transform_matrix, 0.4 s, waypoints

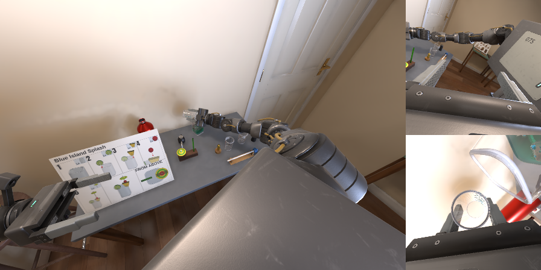R 683 -459 154, 94 32 -13, -29 52 -80, 51. L 356 51 389, -37 -93 -7, -88 33 34, 110. Base. Head -42 48. Camera 109 -54 719, 50 -46 -74, -67 -74 0
right matrix: 0.189 -0.293 0.937 0.683 -0.792 0.518 0.322 -0.459 -0.580 -0.803 -0.134 0.154; gripper: 0.051
left matrix: 0.292 -0.881 -0.373 0.356 -0.189 0.330 -0.925 0.051 0.938 0.340 -0.070 0.389; gripper: 0.110
base: 0.000 0.000 0.000
head: -0.740 0.830

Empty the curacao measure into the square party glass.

right matrix: 0.083 -0.473 0.877 0.687 -0.905 0.332 0.265 -0.454 -0.417 -0.816 -0.401 0.152; gripper: 0.045
